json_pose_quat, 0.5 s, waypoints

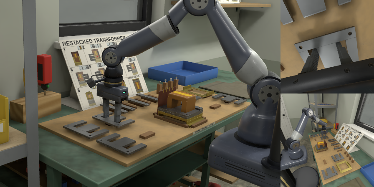R 503 262 917, -1 0 -100, 100 0 -1, 44. Base. Camera -356 1169 1375, 60 -75 -28, -77 -64 6
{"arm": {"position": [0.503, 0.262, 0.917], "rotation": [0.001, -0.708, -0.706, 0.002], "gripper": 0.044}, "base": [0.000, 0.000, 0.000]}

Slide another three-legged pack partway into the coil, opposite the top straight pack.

{"arm": {"position": [0.503, 0.262, 0.938], "gripper": 0.034}}
